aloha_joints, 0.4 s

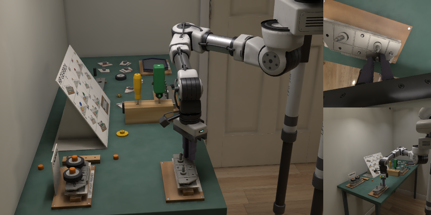R joints 47 92 -100 138 84 -81 -118, 540 118 68, 0 0 -100, 49 -87 -1, 16. Torso joints 660. Base. Camera 713 1332 781, -7 -91 -41, -100 8 -1
[0.817, 1.612, -1.748, 2.401, 1.470, -1.417, -2.067, 0.15, 0.660, 0.000, 0.000, 0.000]

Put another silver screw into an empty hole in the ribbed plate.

[0.852, 1.665, -1.596, 2.351, 1.622, -1.481, -2.112, 0.15, 0.660, 0.000, 0.000, 0.000]
